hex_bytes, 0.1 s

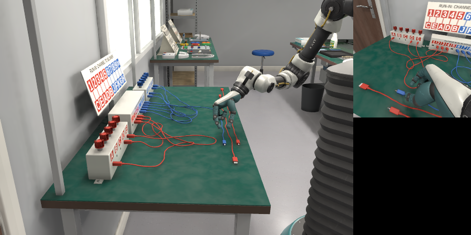R 172 445 1105, -3 85 -53, -100 0 5, 9, tips 15 29 125, 15 64 126, 6 43 74, -10 40 66, -21 39 60. Base. Camera 507, 0 35 94, 100 1 0

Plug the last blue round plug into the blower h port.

80A80089C7F27F9808E63800800800800800800800800800800800800800800800800800800
